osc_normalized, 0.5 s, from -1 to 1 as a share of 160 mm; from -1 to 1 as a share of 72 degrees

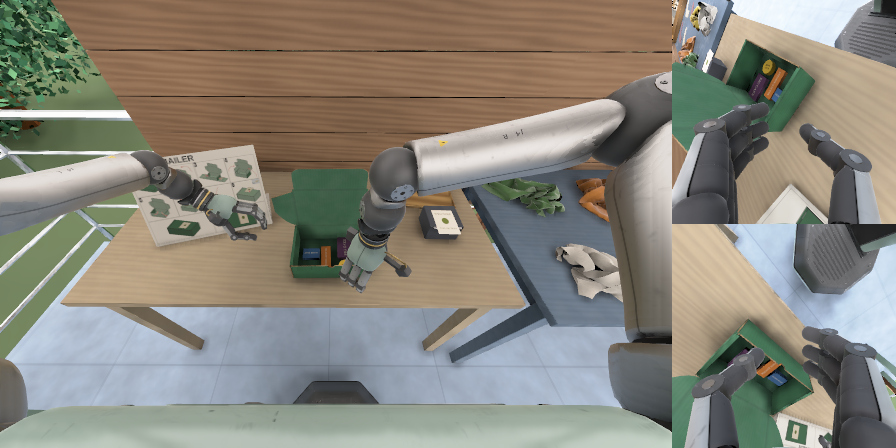R 413 -63 957, 3 6 -100, -79 61 1, 44, tips 0 -32 145, 23 29 147, 0 29 147, -23 30 146. L 566 240 940, -8 -74 -67, -47 62 -63, 35, tips 0 27 145, 23 -26 146, 0 -25 146, -23 -25 147. Base. Head 0 49. Camera 133 3 1462, 66 0 -75, 0 -100 0

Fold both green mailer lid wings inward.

[0.334, -0.122, 0.288, 0.003, 0.004, 0.116, 0.55, 0.000, 0.029, -0.003, 0.000, -0.025, 0.000, 0.000, -0.025, 0.000, 0.000, -0.014, 0.000, 0.144, -0.079, 0.353, 0.066, -0.186, -0.365, 0.61, 0.000, -0.034, -0.008, 0.000, 0.029, -0.003, 0.000, 0.021, -0.003, 0.000, 0.022, -0.006, 0.000, 0.000, 0.000, 0.000, 0.000]
